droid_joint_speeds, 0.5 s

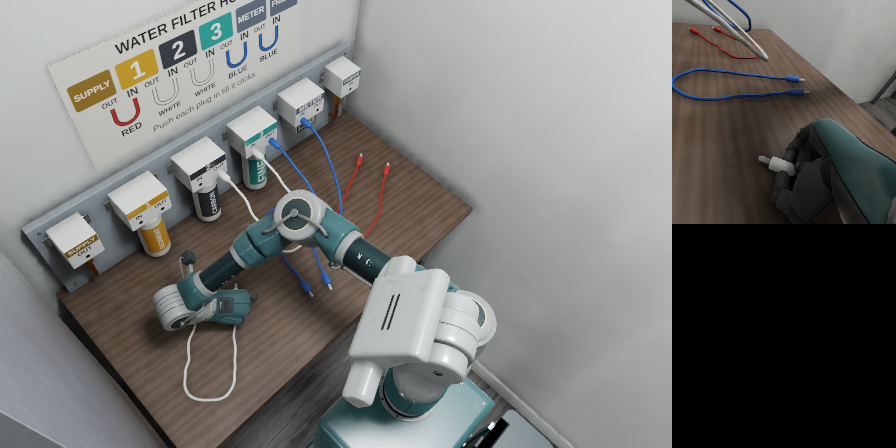R joints 86 -1 -121 73 -87 103 35, 499 -27 775, 32 -29 -90, -67 -74 0, 2, tips 18 34 105, 19 58 106, 7 43 72, -10 41 64, -21 39 58. Torso joints 641. Base. Camera 29 258 1916, 34 -45 -83, -71 -70 9

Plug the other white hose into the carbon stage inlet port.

[0.18, 0.15, 0.08, 0.29, 0.03, 0.03, -0.02, 1.00, -0.001, -0.006, 0.005, -0.001, 0.004, 0.007, 0.000, 0.000, -0.009, 0.000, 0.000, -0.008, 0.002, 0.002, -0.007, 0.000, 0.000, 0.000, 0.000]
